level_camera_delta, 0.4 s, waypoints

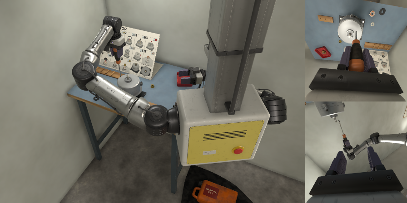R 122 914 1132, -99 0 -10, 10 0 -99, 56. L -225 798 1210, 0 100 0, -86 0 50, 29. Base. Camera 1922, -3 69 72, 100 4 0

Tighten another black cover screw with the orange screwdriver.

R500500500500500500500 L498501526500394500495 B500500500
